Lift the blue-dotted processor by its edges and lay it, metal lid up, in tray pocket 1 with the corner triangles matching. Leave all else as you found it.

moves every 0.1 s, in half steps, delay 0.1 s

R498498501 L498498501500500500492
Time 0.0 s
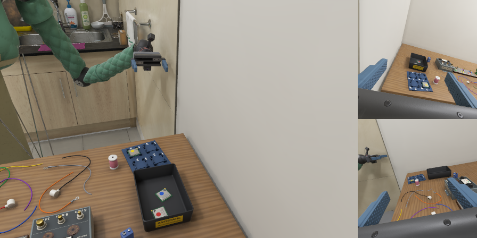C534 R365589354594507533534496406110e207630386 L483589472525507403403493475110e373644581

L501496494
L505496481502498500483
L509496455506496500500
L514496429512496501475
L518498414516494502500
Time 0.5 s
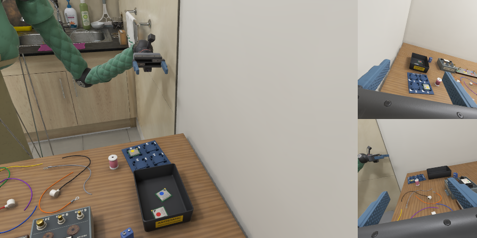C534 R365589354594507533534496406110e207630386 L485588464527510404404494473089e377644579

L520502404518490502491e565502432
L519504400520488501500e560504416
R498496501 L517508401522488501492e557500411
L516512403524488502500
L517516401524486502492
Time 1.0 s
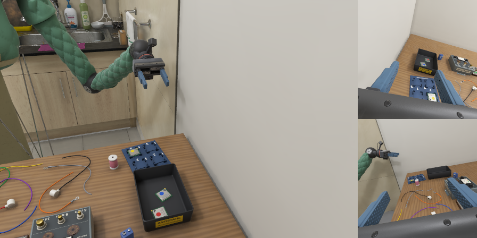C534 R365589354594507533534496406110e207630386 L491591437535529411407498463068e393644561

L517520401522484501500
L514524403521484499491
L514528404519484499500e520496398
L511530406516484500492e513494400
L511534408516486502500
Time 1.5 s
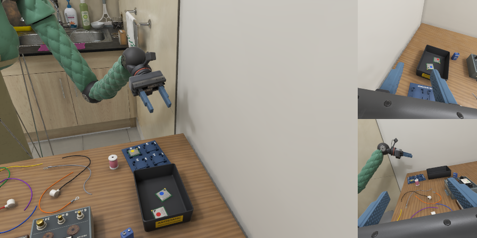C534 R365589354594507533534496406110e207630387 L495598409547545424413507450043e402644533

L510538410516486504500e493492389
L510544412516486508500e478490375
L506550411519488513500e472486365
L506554417520490519500e475478368
L508558419519490523500e468468358
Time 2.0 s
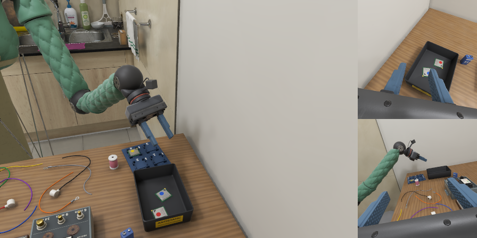C534 R365589354594507533534496406110e207629387 L498611383551561439419509442043e399641502

L506558427520492526500e458460353
L501558440518494527500e468456374
L499548456515496522500e490462417
L500532477511498515500e508474459
R500496506 L500516492e511484482
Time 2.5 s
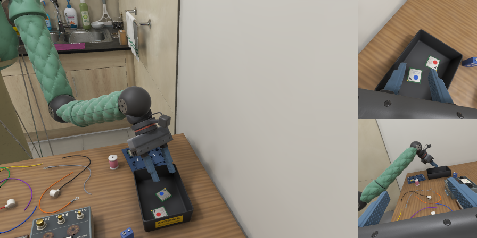C534 R365589354594507533534496406110e207630387 L499626366538580453421501438043e391632470

L500502500
hold
hold
L500496500
R500496502
